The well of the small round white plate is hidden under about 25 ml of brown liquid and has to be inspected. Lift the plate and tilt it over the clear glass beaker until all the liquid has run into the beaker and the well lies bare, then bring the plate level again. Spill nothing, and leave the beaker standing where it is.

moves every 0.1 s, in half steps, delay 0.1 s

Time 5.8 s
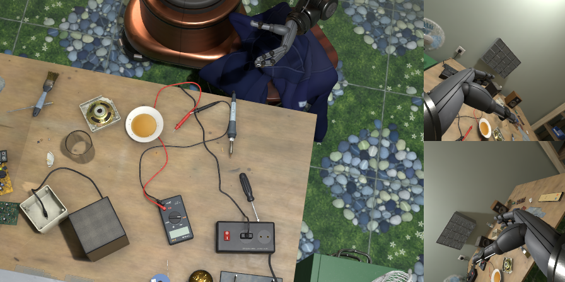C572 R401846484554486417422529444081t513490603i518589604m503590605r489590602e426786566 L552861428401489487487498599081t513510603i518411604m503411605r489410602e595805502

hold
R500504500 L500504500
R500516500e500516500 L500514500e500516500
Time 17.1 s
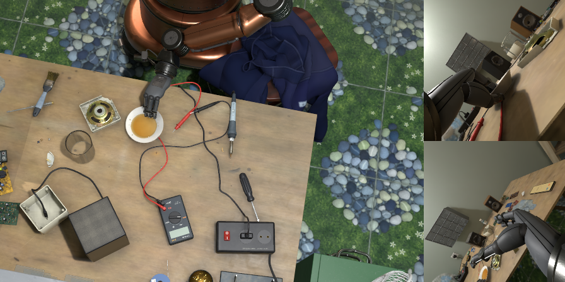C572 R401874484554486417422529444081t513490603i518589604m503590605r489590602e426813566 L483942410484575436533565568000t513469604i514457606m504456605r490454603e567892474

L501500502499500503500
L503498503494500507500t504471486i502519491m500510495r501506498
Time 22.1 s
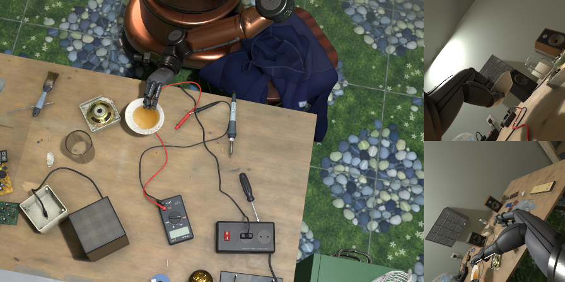C572 R401874484554486417422529444081t513490603i518589604m503590605r489590602e426814566 L483928410474543414527589537000t516467604i517456606m506457605r490457601e569896475

L501488502
L498476501
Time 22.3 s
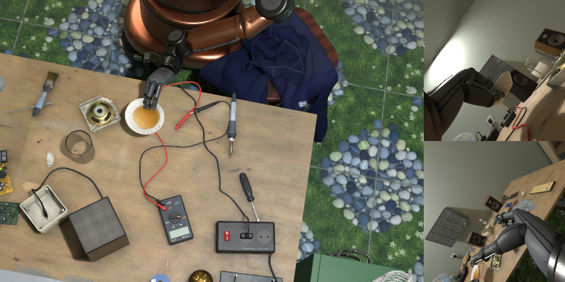C572 R401874484554486417422529444081t513490603i518589604m503590605r489590602e426814566 L483927410474543414527589537000t516467604i517456606m506457605r490457601e570896475

L491466495500502500500
L483462485e497482497
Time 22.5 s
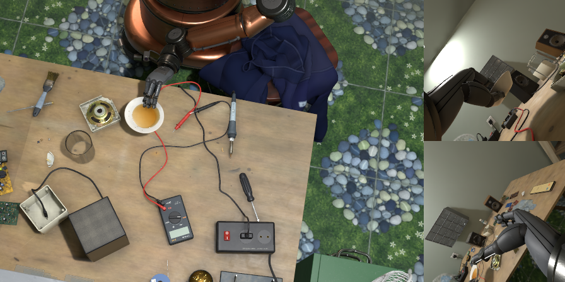C572 R401874484554486417422529444081t513490603i518589604m503590605r489590602e426814566 L483925410474543414527589537000t516467604i517456606m506457605r490457601e570895475

L473466474501504497500
L461474466502508495500
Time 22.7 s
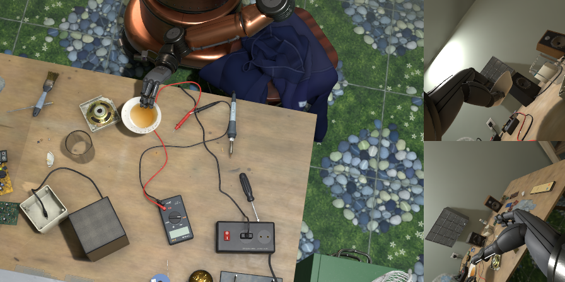C572 R401874484554486417422529444081t513490603i518589604m503590605r489590602e426814566 L480921408473544414528589537000t516467604i517456606m506457605r490457601e569893475

L451480457502514493500
L446486450503518490500
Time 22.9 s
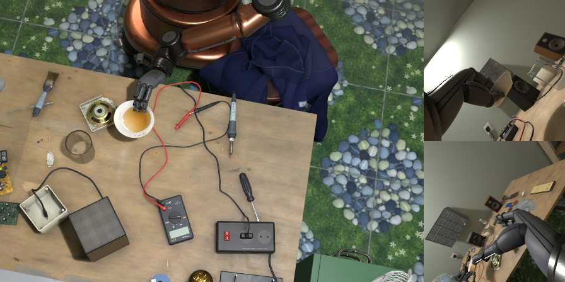C572 R401874484554486417422529444081t513490603i518589604m503590605r489590602e426814566 L475918404471545416531588536000t516467604i517456606m506457605r490457601e566891474

L445490447505518490500
L446492450504518488500
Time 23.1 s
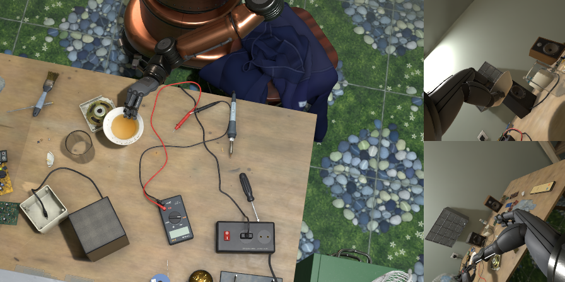C572 R401874484554486417422529444081t513490603i518589604m503590605r489590602e426814566 L469917398467547418537586535000t516467604i517456606m506457605r490457601e561889473

L457494461501514487500
L467494470499510486500
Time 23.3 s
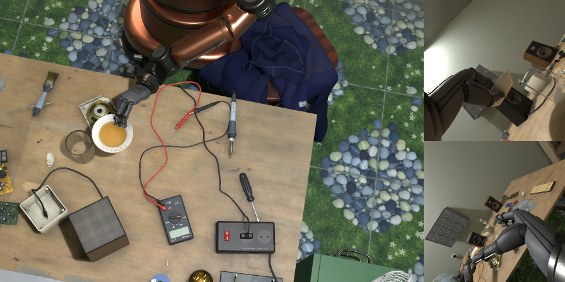C572 R401874484554486417422529444081t513490603i518589604m503590605r489590602e426814566 L463917393464550421543584534000t516467604i517456606m506457605r490457601e555887473

L473496476497506486500
L475496480497502488500
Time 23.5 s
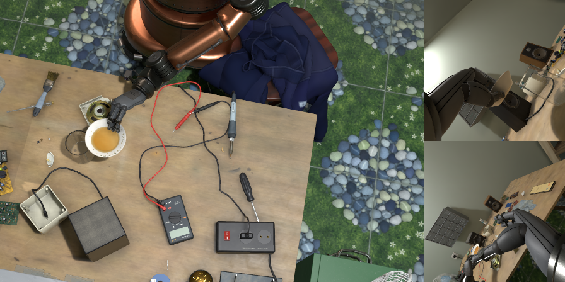C572 R401874484554486417422529444081t513490603i518589604m503590605r489590602e426814566 L460917389464552422549581532000t516467604i517456606m506457605r490457601e550886473

L479498485499502492500
L484498487
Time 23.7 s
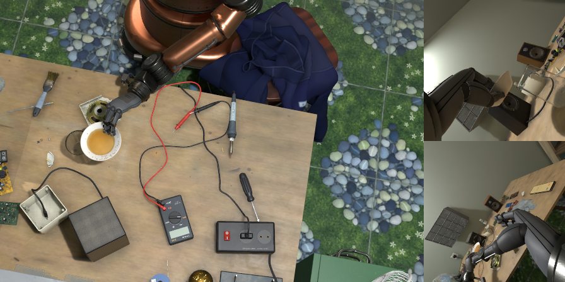C572 R401874484554486417422529444081t513490603i518589604m503590605r489590602e426814566 L457917387466553422552579531000t516467604i517456606m506457605r490457601e545886474

L491498493
L497498499
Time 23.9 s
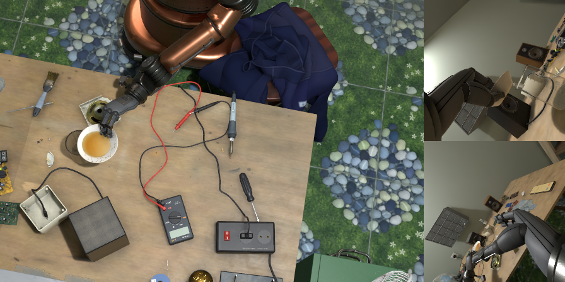C572 R401874484554486417422529444081t513490603i518589604m503590605r489590602e426814566 L456917386466553422553579530000t516467604i517456606m506457605r490457601e542887474

hold
hold
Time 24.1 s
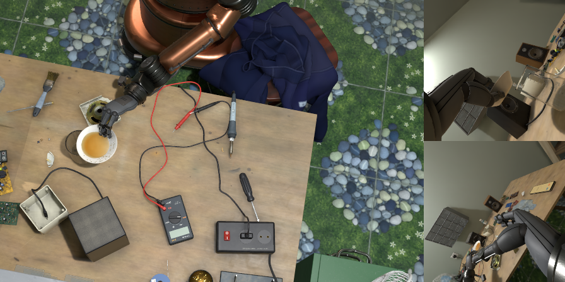C572 R401874484554486417422529444081t513490603i518589604m503590605r489590602e426814566 L456917386466553422553579530000t516467604i517456606m506457605r490457601e542887475

hold
hold
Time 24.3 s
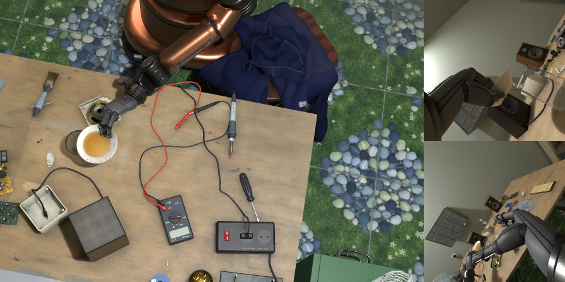C572 R401874484554486417422529444081t513490603i518589604m503590605r489590602e426814566 L456917386466553422553579530000t516467604i517456606m506457605r490457601e542887475

hold
hold
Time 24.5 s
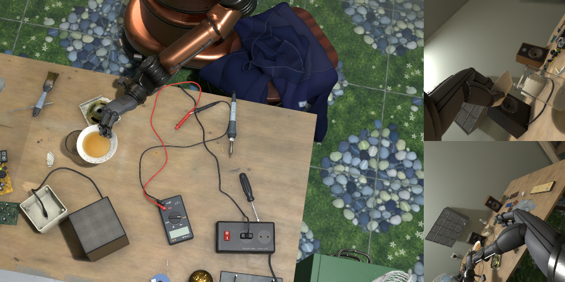C572 R401874484554486417422529444081t513490603i518589604m503590605r489590602e426814566 L456917386466553422553579530000t516467604i517456606m506457605r490457601e542887475

hold
hold
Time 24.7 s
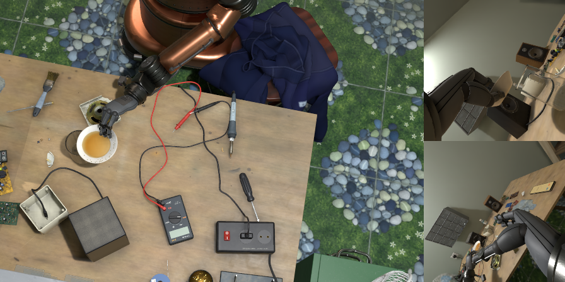C572 R401874484554486417422529444081t513490603i518589604m503590605r489590602e426814566 L456917386466553422553579530000t516467604i517456606m506457605r490457601e542887475

hold
hold
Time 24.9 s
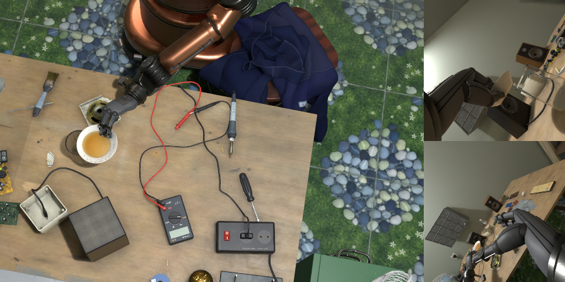C572 R401874484554486417422529444081t513490603i518589604m503590605r489590602e426814566 L456917386466553422553579530000t516467604i517456606m506457605r490457601e542887475

hold
L499498498500500494500
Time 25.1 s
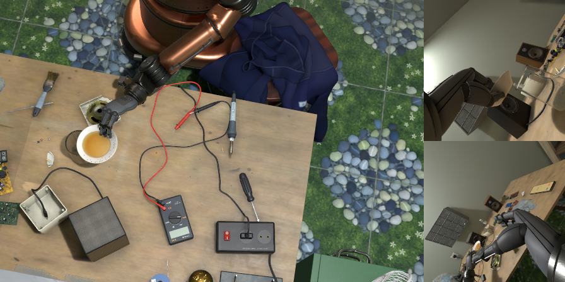C572 R401874484554486417422529444081t513490603i518589604m503590605r489590602e426814566 L456917386466553422553579530000t516467604i517456606m506457605r490457601e542887475

L500498496499498487500
L501496497499498486500
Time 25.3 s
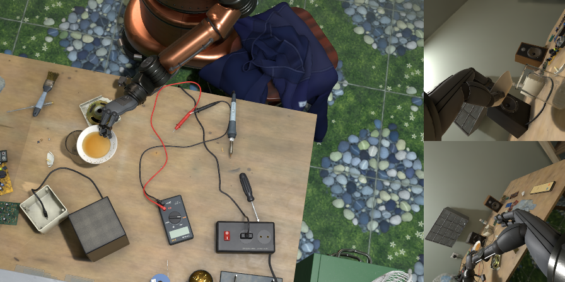C572 R401874484554486417422529444081t513490603i518589604m503590605r489590602e426814566 L456917385468554422556577530000t516467604i517456606m506457605r490457601e541886475

L502494499497500486500
L500494500497500486500
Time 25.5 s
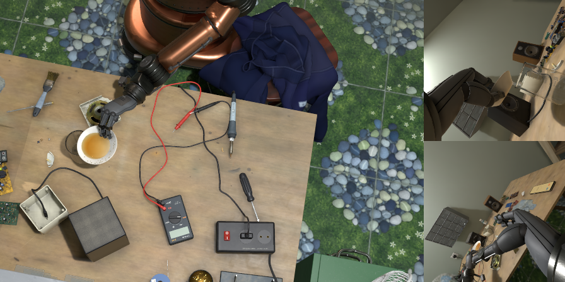C572 R401874484554486417422529444081t513490603i518589604m503590605r489590602e426814566 L456917385471555422560574530000t516467604i517456606m506457605r490457601e541884475

L499496503497500488500
L499496503496500491500
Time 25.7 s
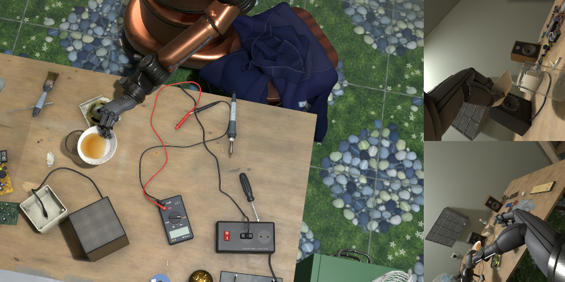C572 R401874484554486417422529444081t513490603i518589604m503590605r489590602e426814566 L456916385474556421564571529000t516467604i517456606m506457605r490457601e540883475

L500496500497500493500
L498498501498500494500
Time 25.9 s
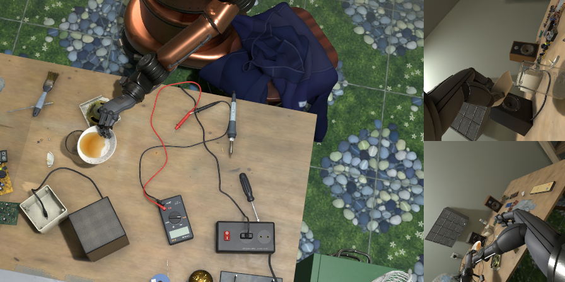C572 R401874484554486417422529444081t513490603i518589604m503590605r489590602e426814566 L456916385476555420566570528000t516467604i517456606m506457605r490457601e540881475

L499498503498500494500
L501498502499500496500
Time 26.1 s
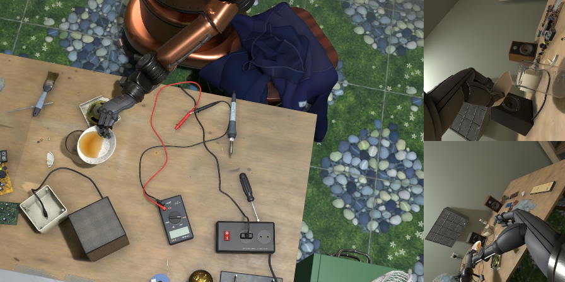C572 R401874484554486417422529444081t513490603i518589604m503590605r489590602e426814566 L456916385477555420568568528000t516467604i517456606m506457605r490457601e539881475

L500496500499500496500
L500496500498500494500
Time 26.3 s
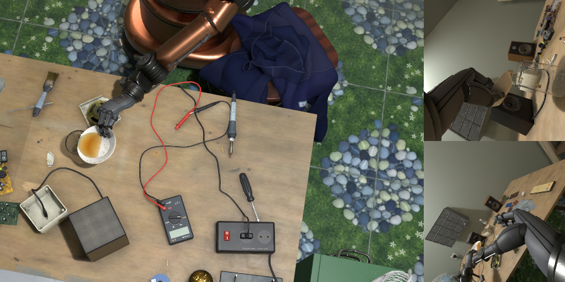C572 R401874484554486417422529444081t513490603i518589604m503590605r489590602e426814566 L456916385478556420569567528000t516467604i517456606m506457605r490457601e539880475

L499496503498500494500
L501496502499500496500
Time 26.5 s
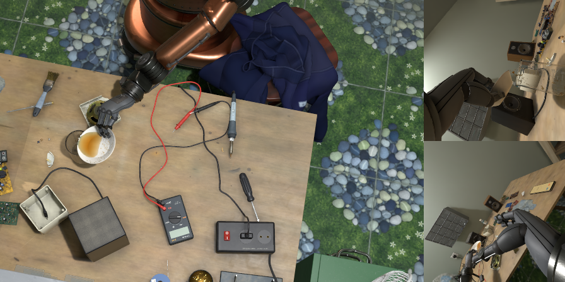C572 R401874484554486417422529444081t513490603i518589604m503590605r489590602e426814566 L456916385479555419570566527000t516467604i517456606m506457605r490457601e539879475

L500496500499500496500
L500498500498500494500
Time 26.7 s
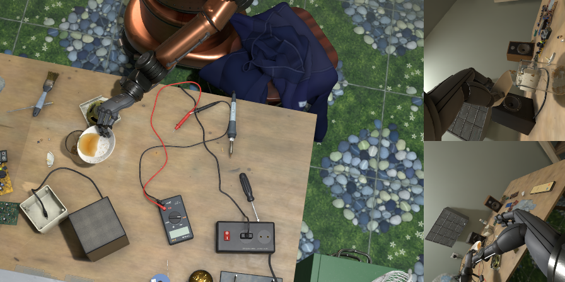C572 R401874484554486417422529444081t513490603i518589604m503590605r489590602e426814566 L456916385480555419571565527000t516467604i517456606m506457605r490457601e539878475

L498498501498500494500
L499498503498500494500
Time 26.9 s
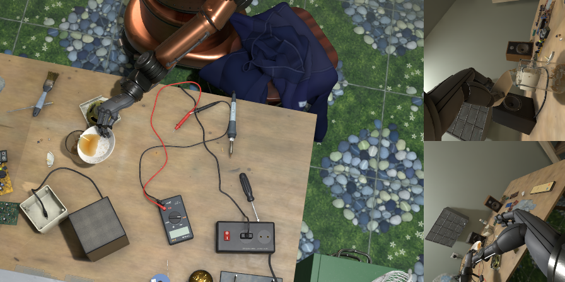C572 R401874484554486417422529444081t513490603i518589604m503590605r489590602e426814566 L456916385481555419573564526000t516467604i517456606m506457605r490457601e538878475

L501496502498498494500
L500496500499498496500
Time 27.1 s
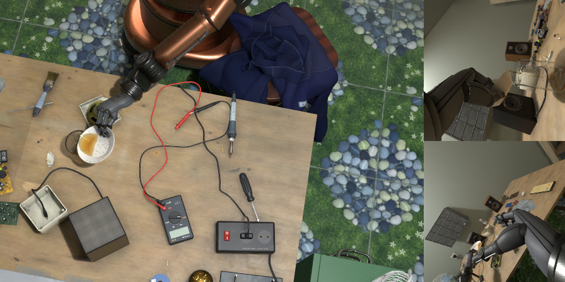C572 R401874484554486417422529444081t513490603i518589604m503590605r489590602e426814566 L456916385482555418574562526000t516467604i517456606m506457605r490457601e538877475

L500496500499500496500
L500498500498500494500
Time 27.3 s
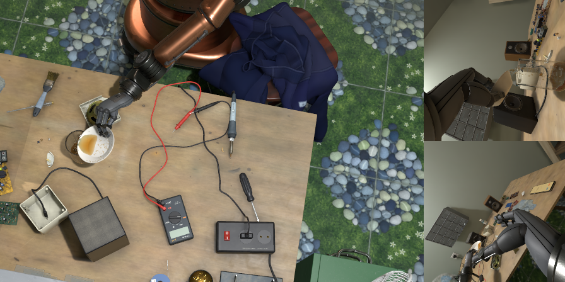C572 R401874484554486417422529444081t513490603i518589604m503590605r489590602e426814566 L456915385484555418575561526000t516467604i517456606m506457605r490457601e537876475

L499496503498500494500
L499496503499500496500
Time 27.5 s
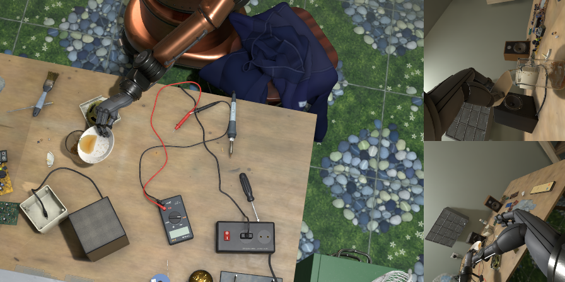C572 R401874484554486417422529444081t513490603i518589604m503590605r489590602e426814566 L456915385485555418576560526000t516467604i517456606m506457605r490457601e537876476

L498498501498500494500
L500498500498500494500
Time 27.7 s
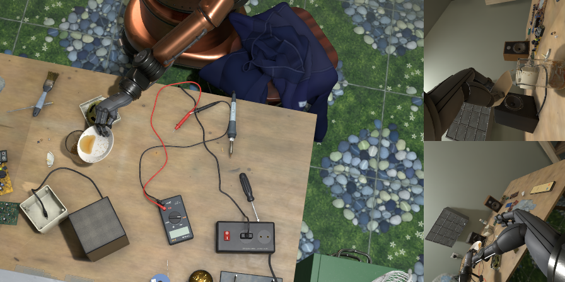C572 R401874484554486417422529444081t513490603i518589604m503590605r489590602e426814566 L456915386486555418577558525000t516467604i517456606m506457605r490457601e536875476

L501496502499500496500
L499496503499500496500
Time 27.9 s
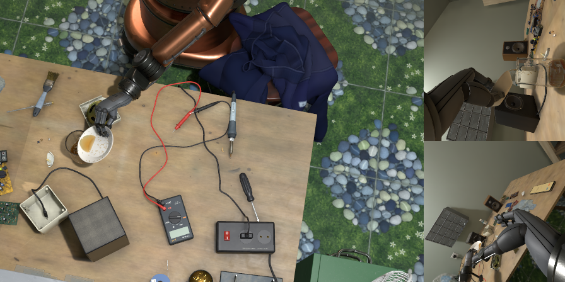C572 R401874484554486417422529444081t513490603i518589604m503590605r489590602e426814566 L456915385487554417578557525000t516467604i517456606m506457605r490457601e536875476

L498496501498500494500
L500496500498500494500
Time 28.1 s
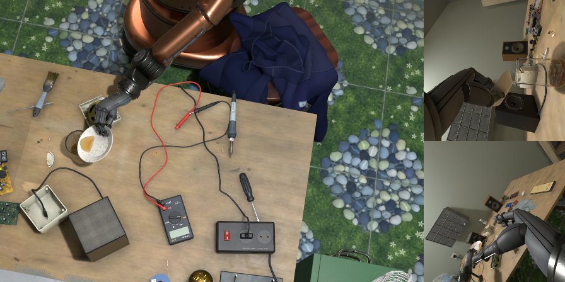C572 R401874484554486417422529444081t513490603i518589604m503590605r489590602e426814566 L455915386488554417579556525000t516467604i517456606m506457605r490457601e536874476

L500496500498500494500
L499496503498500494500
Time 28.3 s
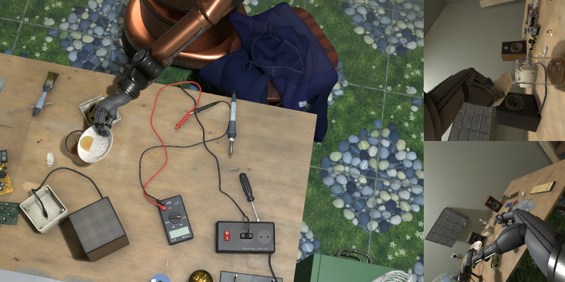C572 R401874484554486417422529444081t513490603i518589604m503590605r489590602e426814566 L455915385489554417581554524000t516467604i517456606m506457605r490457601e535873476

L499496503499500496500
L500498500499500496500
